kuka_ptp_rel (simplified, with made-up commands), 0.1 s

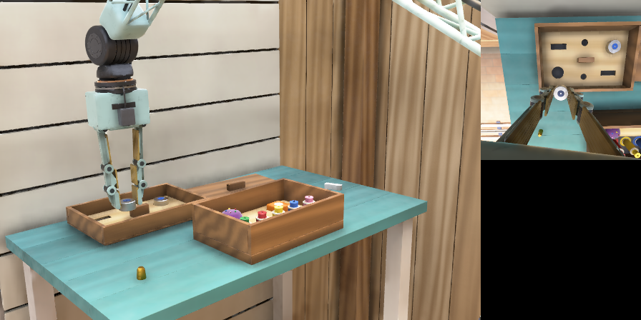R joints 41 53 80 0 48 17, 715 -601 107, -2 2 -100, -85 -53 1, 38. Torso joints 178. Base. Camera 442 604 484, 1 -97 -24, -100 0 -2

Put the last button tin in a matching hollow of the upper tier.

PTP_REL {A1 -0.08, A2 1.45, A3 -2.00, A4 -0.14, A5 0.38, A6 -2.08}
GRIP(28.0)
